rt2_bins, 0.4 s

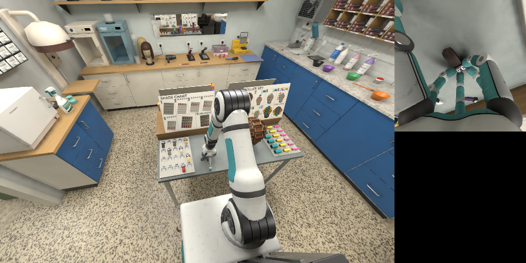R 536 -13 18, 12 -1 -99, 99 -11 12, 93, tips 0 -119 127, 17 -3 143, 13 18 147, -13 18 147, -18 -3 145. Base. Head -11 48. Camera 20 172 906, 65 -13 -75, -19 -98 0

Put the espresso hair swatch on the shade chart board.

0 141 150 153 128 128 129 105 128 128 128 128 128 128 128 128 128 128 128 128 128 128 128 128 128 128 128 128
